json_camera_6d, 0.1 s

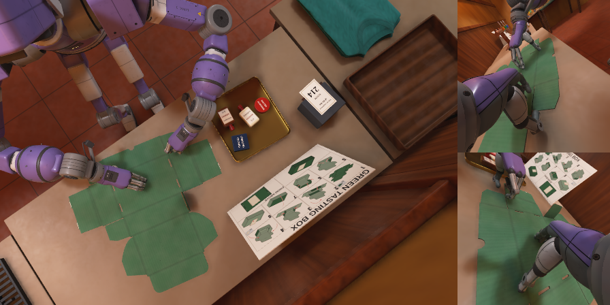R -363 89 1163, 3 17 99, 96 28 -8, 96, tips 15 -13 123, 21 106 124, 4 104 125, -13 107 122. L -181 -32 1185, -8 23 97, 70 -68 21, 29, tips 16 -17 107, 16 -77 107, 6 -43 74, -10 -40 66. Base. Camera 1179, 0 -15 -99
{"right": {"position": [-0.363, 0.089, 1.163], "rotation": [0.286, -0.946, 0.150, 0.958, 0.277, -0.077], "gripper": 0.096, "thumb": [0.015, -0.013, 0.123], "index": [0.021, 0.106, 0.124], "middle": [0.004, 0.104, 0.125], "ring": [-0.013, 0.107, 0.122]}, "left": {"position": [-0.181, -0.032, 1.185], "rotation": [-0.709, -0.697, 0.107, 0.701, -0.680, 0.213], "gripper": 0.029, "thumb": [0.016, -0.017, 0.107], "index": [0.016, -0.077, 0.107], "middle": [0.006, -0.043, 0.074], "ring": [-0.010, -0.040, 0.066]}, "base": [0.000, 0.000, 0.000]}

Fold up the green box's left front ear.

{"right": {"position": [-0.364, 0.090, 1.173], "rotation": [0.286, -0.948, 0.143, 0.958, 0.282, -0.046], "gripper": 0.095, "thumb": [0.015, -0.012, 0.123], "index": [0.021, 0.106, 0.124], "middle": [0.004, 0.110, 0.125], "ring": [-0.013, 0.107, 0.122]}, "left": {"position": [-0.181, -0.029, 1.195], "rotation": [-0.709, -0.697, 0.106, 0.701, -0.680, 0.213], "gripper": 0.029, "thumb": [0.016, -0.017, 0.107], "index": [0.016, -0.077, 0.107], "middle": [0.006, -0.043, 0.074], "ring": [-0.010, -0.040, 0.066]}, "base": [0.000, 0.000, 0.000]}
